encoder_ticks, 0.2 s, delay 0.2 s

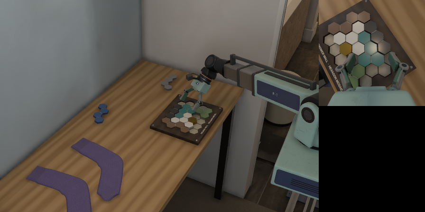R joints 31 77 79 79 39 -80 82, 637 -195 49, 32 52 -79, 85 -52 0, 86. Torso joints 692. Base. Camera 41 1274 1194, 37 -72 -59, -89 -46 0
2406,2929,79,79,2488,1136,2982,86,692,0,0,2048

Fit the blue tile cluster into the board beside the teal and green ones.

2330,2973,99,99,2478,1170,3103,94,692,0,0,2048
